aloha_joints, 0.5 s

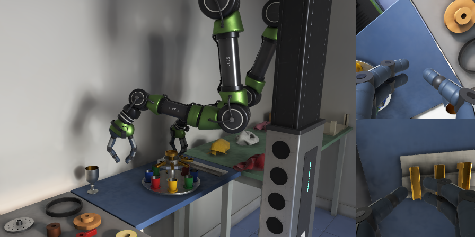R joints -10 11 64 -17 -37 -161, 579 -160 855, 0 -8 -100, -100 0 0, 20, tips 0 -19 146, 12 19 147, -12 18 147. L joints 24 -16 118 -18 -66 -152, 382 388 1003, 0 0 -100, 64 77 0, 19, tips 0 19 145, 12 -17 146, -12 -18 147. Torso joints 819. Base. Camera -530 1118 1410, 64 -74 -21, -75 -66 1
[0.414, -0.273, 2.060, -0.321, -1.159, -2.646, 0.15, 0.000, 0.019, 0.145, 0.012, -0.017, 0.146, -0.012, -0.018, 0.147, -0.181, 0.200, 1.115, -0.296, -0.650, -2.815, 0.16, 0.000, -0.019, 0.146, 0.012, 0.019, 0.147, -0.012, 0.018, 0.147, 0.819, 0.000, 0.000, 0.000]

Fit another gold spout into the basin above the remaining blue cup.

[0.413, -0.272, 2.062, -0.321, -1.161, -2.646, 0.15, 0.000, 0.019, 0.145, 0.012, -0.018, 0.146, -0.012, -0.018, 0.147, -0.179, 0.221, 1.034, -0.318, -0.593, -2.789, 0.16, 0.000, -0.019, 0.146, 0.012, 0.018, 0.147, -0.012, 0.018, 0.146, 0.819, 0.000, 0.000, 0.000]
